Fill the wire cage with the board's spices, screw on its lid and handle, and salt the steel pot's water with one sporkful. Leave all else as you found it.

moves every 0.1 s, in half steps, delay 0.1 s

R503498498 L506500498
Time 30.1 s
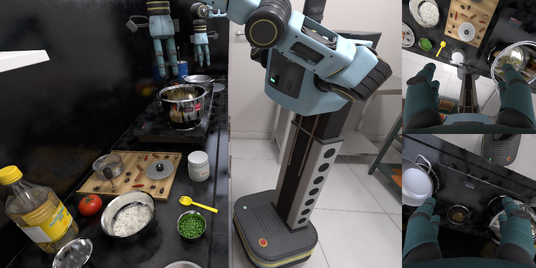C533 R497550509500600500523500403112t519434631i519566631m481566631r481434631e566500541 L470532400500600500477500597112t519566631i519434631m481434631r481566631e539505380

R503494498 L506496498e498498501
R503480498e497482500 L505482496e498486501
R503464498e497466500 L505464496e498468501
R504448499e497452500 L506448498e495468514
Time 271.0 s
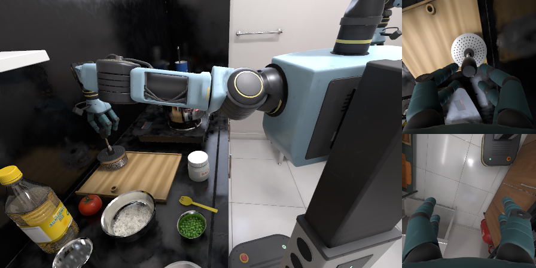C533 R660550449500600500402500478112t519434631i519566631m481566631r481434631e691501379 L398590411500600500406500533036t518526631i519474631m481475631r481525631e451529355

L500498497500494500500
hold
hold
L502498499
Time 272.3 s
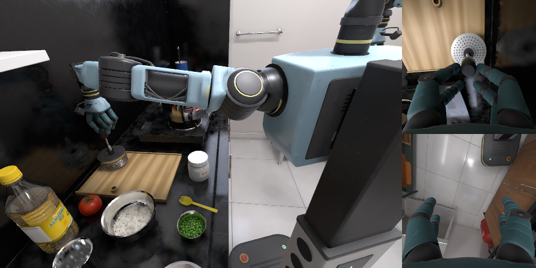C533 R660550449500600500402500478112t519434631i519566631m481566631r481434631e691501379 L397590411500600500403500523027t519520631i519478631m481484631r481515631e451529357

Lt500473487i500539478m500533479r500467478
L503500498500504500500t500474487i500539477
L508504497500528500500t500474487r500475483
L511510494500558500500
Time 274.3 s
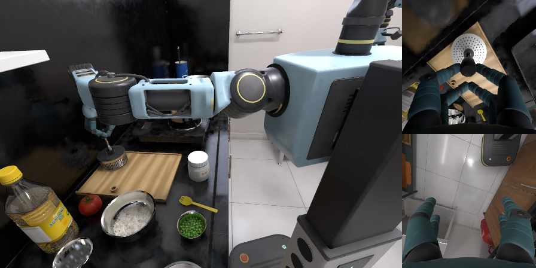C533 R661550449500600500402500478112t519434631i519566631m481566631r481434631e691501379 L399591403499600501575500566019t519516630i519481630m481495627r481504626e450536346

L478512491497636500500
L478512494497632500500e498488521
L482512499497616500500e498488527
L484512502497594500500e501488524
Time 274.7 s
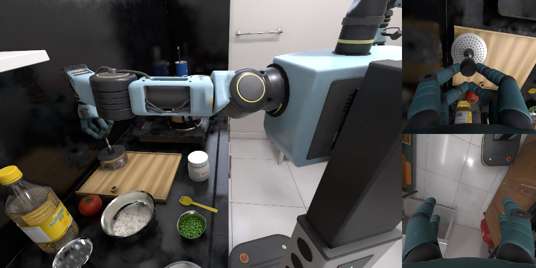C533 R661550449500600500402500478112t519434631i519566631m481566631r481434631e691501379 L396591402499600501599501488019t519516630i519481630m481495627r481504626e450534348

L488512501497560500500e502494516
hold
hold
hold
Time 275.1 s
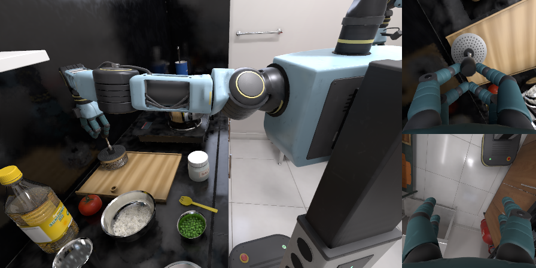C533 R661551449500600500402500478112t519434631i519566631m481566631r481434631e691501379 L394591403500600501586501448019t520516630i519481630m481495627r481504626e450533351

hold
hold
hold
hold
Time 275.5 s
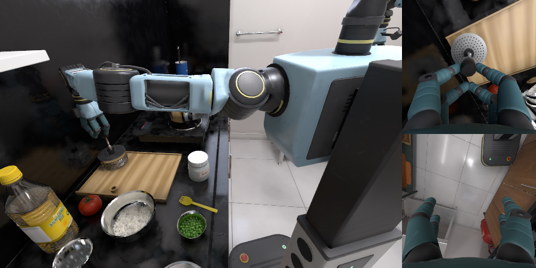C533 R661550449500600500402500478112t519434631i519566631m481566631r481434631e691501379 L394591403500600501585501448019t520516630i519481630m481495627r481504626e450533351

Lt499475488i501539477
L497502500500500500500
hold
Li501539476
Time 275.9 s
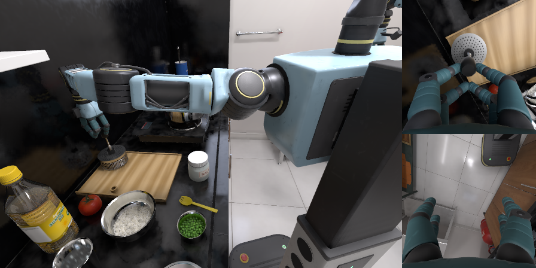C533 R660550449500600500402500478112t519434631i519566631m481566631r481434631e691501379 L394591403500600501585501448019t519516630i519481631m481495627r481504626e450533351

Li501539476
Li501539476
Li501539476
L500500497500500500500r500476483
Lm500523483r500477483
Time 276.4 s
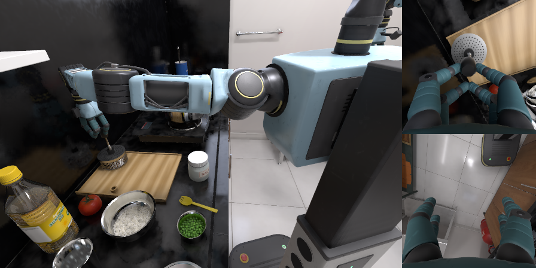C533 R660550449500600500402500478112t519434631i519566631m481566631r481434631e691501379 L393591403500600501585501448019t519516630i519481630m481495627r481504626e450533351

Lr500478483
Lm500522483
L502498499m500521483r500479483
Lm500520484r500480483
hold
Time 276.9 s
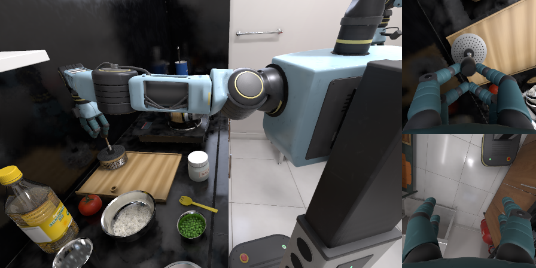C533 R660550449500600500402500478112t519434631i519566631m481566631r481434631e691501379 L393591403500600501585501448019t519516630i519481631m481495626r481504625e450533351

Lm500519485r500481485
Lt500482493i500529486m500511491r500488491
Lt500495498i500509497m500499498r500501498
Lt500501500i500499500m500492501r500508501
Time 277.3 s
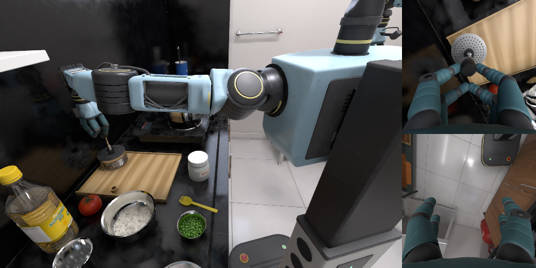C533 R660550449500600500402500478112t519434631i519566631m481566631r481434631e691501379 L393591403500600501585501448020t519517630i519481631m481494624r481505624e450533351

Lt500503500i500497500m500490502r500510502
Lt500505500i500495500m500488503r500512503
Lt500507500i500494500m500486504r500515504
Lt500506501i500496500m500488505r500513505
